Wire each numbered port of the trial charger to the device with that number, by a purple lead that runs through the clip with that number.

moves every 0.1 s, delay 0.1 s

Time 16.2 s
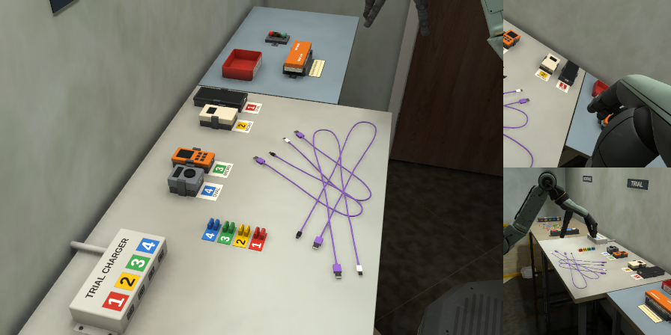C538 R588621543500600500409500541115t519487648i527625649m505626650r484626645e660630499

hold
Rm500498500
Ri497500500m500477498r500488501
Ri495500500m501448482r500451492
Ri493500499m502437455r502431465
Rm502456451r503443438
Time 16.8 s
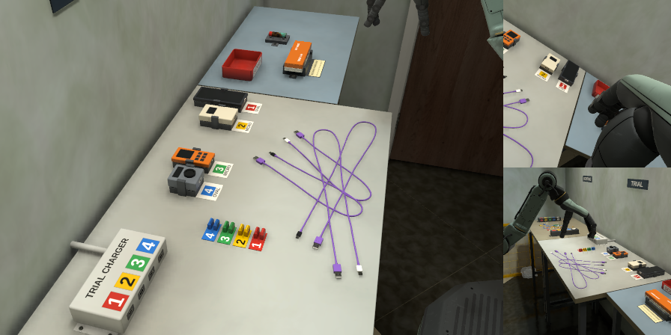C538 R588621543500600500409500541104t519487648i524625649m505596645r484605646e660630499

Rm502482466r504475447
Rm501496487
Rm500498492r500500492
Ri500501500m500500495
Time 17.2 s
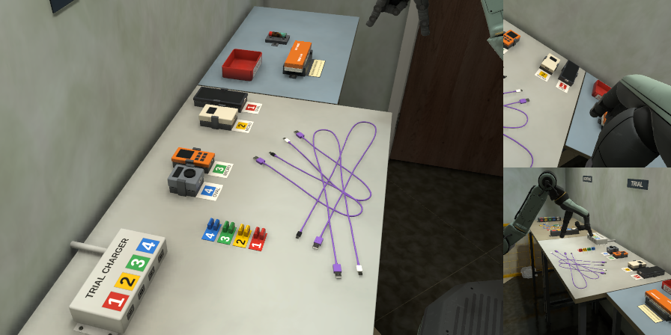C538 R588621543500600500409500541081t520487647i520621650m508553595r487549582e660630499

R505502503500503500500t500503501i500497500m500500496
R514506507500509500500t500507501i500493500
R526511512500516501500t500510501i500491500
R537515517500522501500t500510500i500491500
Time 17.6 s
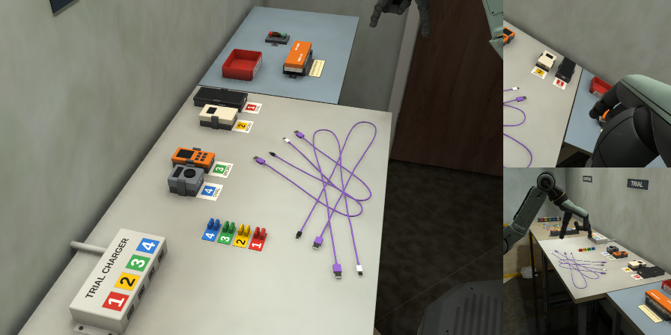C538 R591623545500600500412500547075t520490648i520616650m508553590r487548580e662631498

R543518519499526501500t500510500i500490500
R545519521500528501500t500510500i500490498
R547520522500529501500t500510500i500490492
R547521522500529501500t500510495i501490487
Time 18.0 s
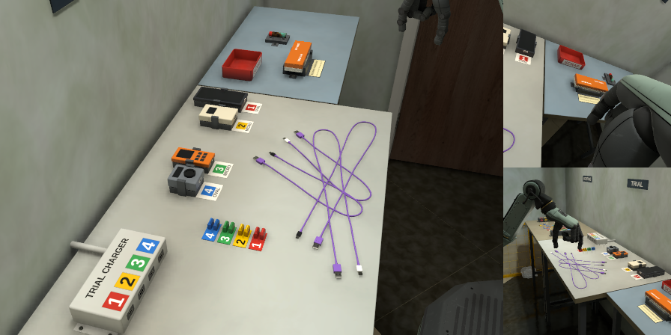C538 R609630553497600499435499576055t520504649i520603649m508552590r487548580e674635490

R547521522501529500500t500511488i502491484
R547520522501529500500t501510484i502491489
R547520522501530500500t502507486i502491495
R546521521501530500500t501507491i501491498
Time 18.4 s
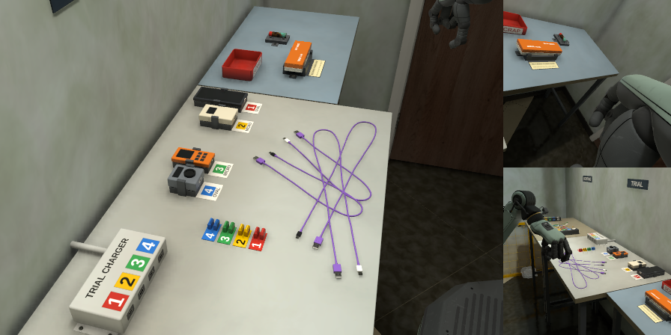C538 R630639562495600500474498596033t521519637i522589632m508552590r487548580e684638481

R546521521501529500500t501508496i501490500
R546520521501529500500t500510499i500495500
R543519520502528500500i501495500
R539518519502525499500t500506500i500496500
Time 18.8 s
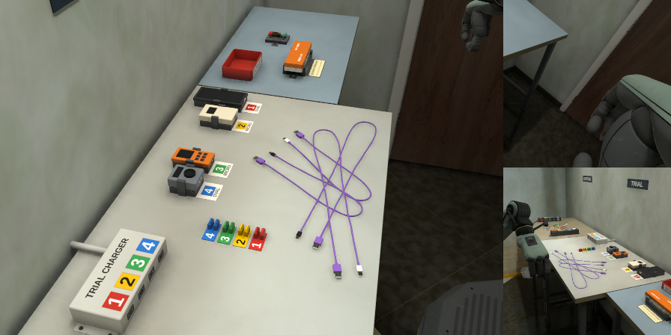C538 R650648572494600503518498598017t522529629i523578631m508552589r487548580e688638476

R531514515501520499500t500507500
R521509510501514499500t501500499i501496499r500500499
R512505506501508499500t501508495i502487494m500500497r500500497
Rt500499500i500499500m500500501r499500500
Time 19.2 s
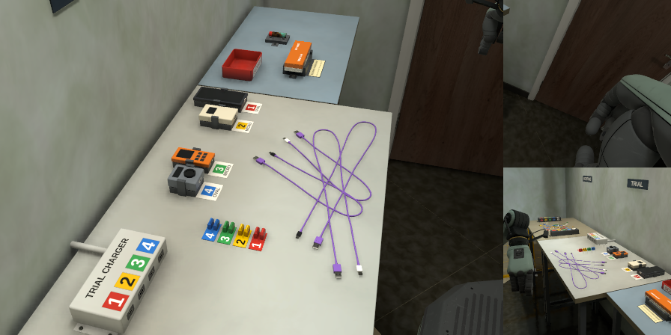C538 R664654578495600506547497588008t522536629i524574631m508552589r487548580e689638477

R501500500500501500500t499502501i499504502m500500501r500500501
Rt500500502
hold
B500500502
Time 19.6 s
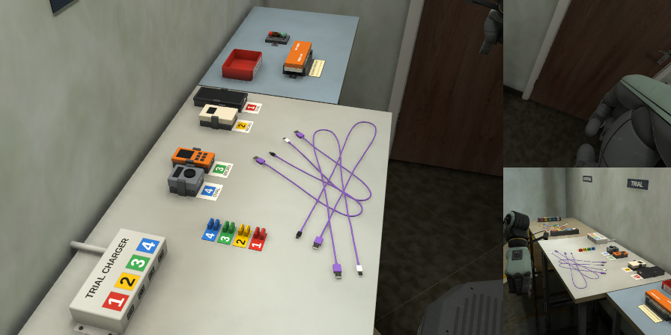C538 R665655578496600506549497587005t522539629i524573631m508552590r487548580e689638477

B499500507
B497500515
R500500500 B496500522
R500500500 B495500529
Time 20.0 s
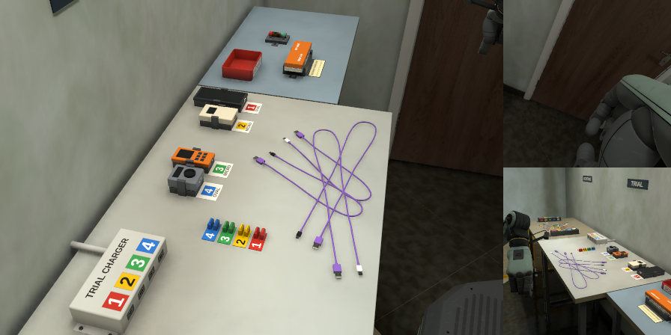C538 R663655577496600506547497588004t523539629i524574631m508552590r487549580e689638476

R499500500 B494500535
B493500541
B492500546
R500500499 B491500551
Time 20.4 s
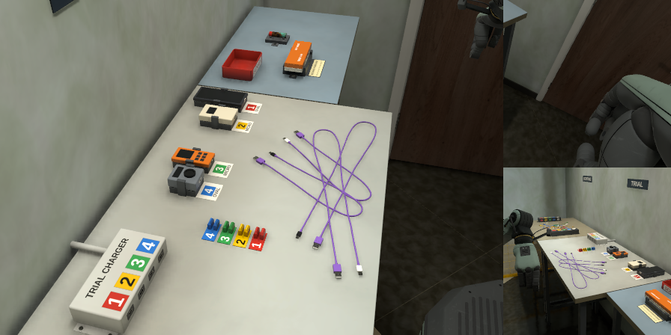C538 R654655571495600506538497592004t523539629i524574631m508552590r487549580e690638473

B491499556
B490499560
B489499562
B489499564
